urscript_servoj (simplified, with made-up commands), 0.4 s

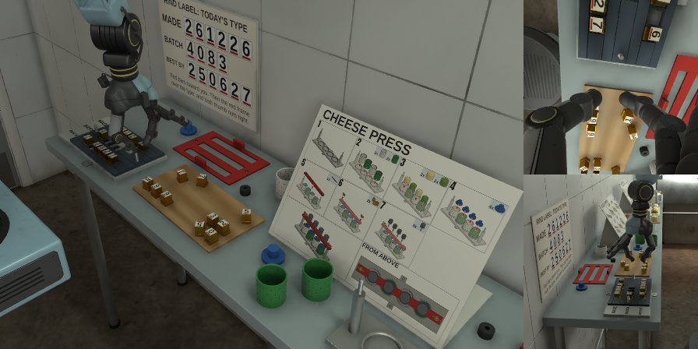R joints -26 26 2 126 -5 25 28, 527 237 104, 6 1 -100, 100 7 6, 23, tips 0 -24 176, 30 121 161, 0 22 178, -30 124 157. Torso joints 498. Camera -25 -728 735, 59 58 -56, 71 -71 1
servoj([-0.4528, 0.4523, 0.0313, 2.2054, -0.0789, 0.4337, 0.4826])
rq_move(217)
set_thumb([0.000, -0.024, 0.176])
set_index([0.030, 0.121, 0.161])
set_middle([0.000, 0.022, 0.178])
set_ring([-0.030, 0.124, 0.157])
set_torso([0.498])

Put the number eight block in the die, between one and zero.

servoj([-0.3705, 0.4605, 0.0311, 2.3113, -0.0955, 0.3266, 0.3942])
rq_move(216)
set_index([0.030, 0.125, 0.157])
set_ring([-0.030, 0.125, 0.157])
